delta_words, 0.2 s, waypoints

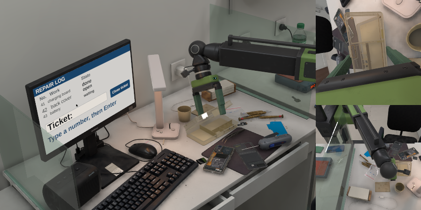R 157 946 1583, 16 83 -53, -63 50 60, 107. Camera 1010, -3 49 87, 100 5 0

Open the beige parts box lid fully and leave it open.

R up 1 ccw 1 tipright 2 close 2
